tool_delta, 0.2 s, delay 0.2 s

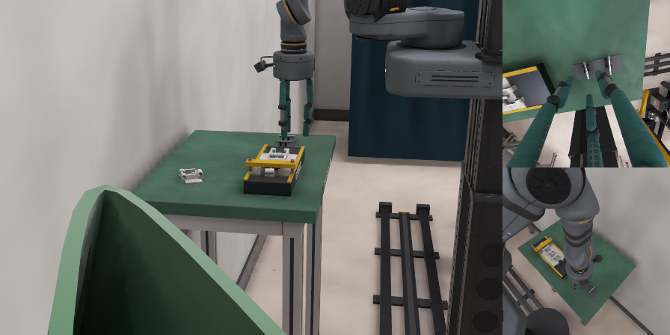R 101 442 1637, 0 100 0, -33 0 94, 52. Camera 490, 0 31 95, 100 1 0

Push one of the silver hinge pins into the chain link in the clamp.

R497505520500500500472
